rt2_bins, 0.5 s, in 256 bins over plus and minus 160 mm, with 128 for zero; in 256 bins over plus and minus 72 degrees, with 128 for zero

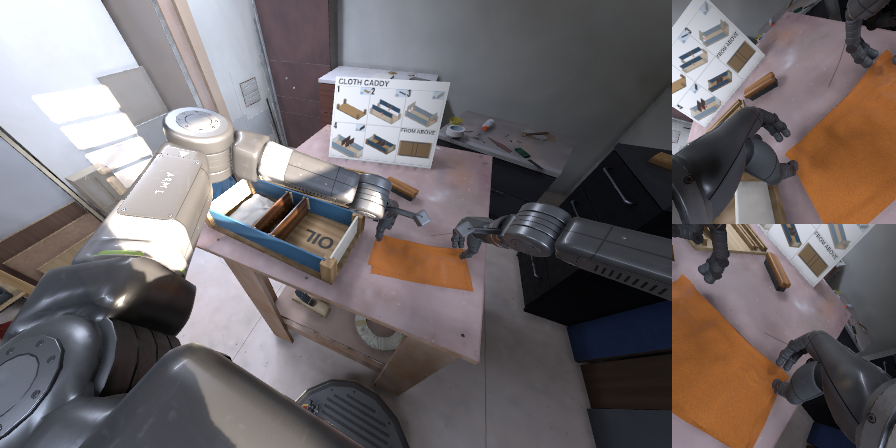R 541 -101 29, -1 0 -100, 93 38 -1, 20, tips 15 29 124, 24 64 125, 6 64 125, -10 40 66, -22 39 59. L 510 102 37, 0 0 -100, -100 7 0, 39, tips 15 -20 124, 24 -74 126, 6 -74 125, -10 -41 65, -21 -39 60. Base. Head 26 45. Camera 84 35 510, 61 31 -73, 43 -90 -2

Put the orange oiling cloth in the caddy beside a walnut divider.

0 120 101 160 128 128 126 201 128 128 128 128 128 128 128 128 128 128 128 128 128 128 128 122 106 142 128 129 173 117 128 128 128 128 128 128 128 127 128 128 128 128 128 128 128 128 128 128 128 128
